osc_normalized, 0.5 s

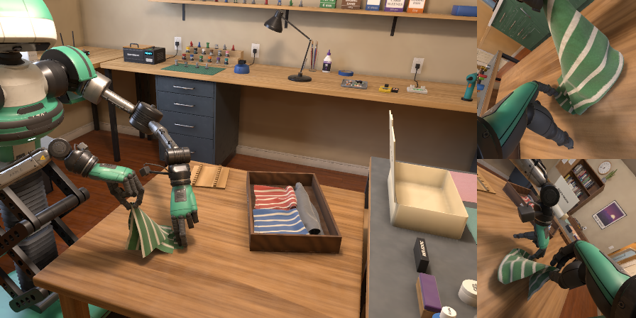R 526 -71 896, 36 1 -93, 77 56 30, 7, tips 15 37 125, 24 62 126, 6 56 125, -10 40 66, -21 39 60. L 606 50 764, 6 20 -98, -49 86 14, 96, tips 15 12 123, 23 -97 127, 6 -106 125, -10 -40 66, -21 -39 60. Base. Camera 1109 -728 1425, -36 84 -42, 91 41 4

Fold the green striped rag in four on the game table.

[0.000, 0.000, 0.000, 0.000, 0.000, 0.000, 0.97, 0.000, 0.000, 0.000, -0.002, -0.047, 0.005, 0.000, 0.000, 0.000, 0.000, 0.000, 0.000, 0.000, 0.000, 0.000, 0.000, 0.000, 0.000, 0.000, 0.000, 0.000, -1.00, 0.000, 0.000, 0.000, 0.004, -0.012, -0.006, 0.000, 0.000, 0.000, 0.000, 0.000, 0.000, 0.000, 0.000, 0.000, 0.000, 0.000, 0.000]
